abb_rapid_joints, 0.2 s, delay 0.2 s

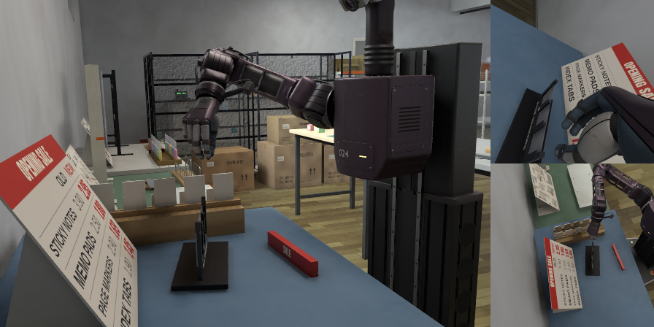R joints 128 54 -114 125 94 -51 31, 435 -100 214, 0 1 -100, 75 66 0, 18, tips 13 23 105, 20 53 105, 5 54 105, -9 33 56, -18 32 50. Torso joints 622. Base. Camera 827 753 355, -48 -86 -17, -87 50 -3
MoveAbsJ [127.9,54.3,-114.1,125.1,93.7,-51.1,31.2], vmax, fine, tool0;
g_MoveTo 17.5;
Set_thumb [12.7,23.2,104.6];
Set_index [19.8,52.9,105.4];
Set_middle [5.2,53.9,105.4];
Set_ring [-8.6,33.3,56.0];
Set_little [-18.2,32.5,50.4];
Set_torso [621.9];
Set_base [0.0,0.0,0.0];

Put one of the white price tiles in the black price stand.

MoveAbsJ [122.4,66.1,-110.4,119.2,111.7,-55.5,-9.7], vmax, fine, tool0;
g_MoveTo 6.9;
Set_thumb [12.2,25.3,104.6];
Set_index [20.3,53.1,105.1];
Set_middle [5.2,53.5,105.5];
Set_ring [-8.6,33.5,55.9];
Set_little [-17.7,33.1,50.1];
Set_base [-0.1,0.1,0.0];
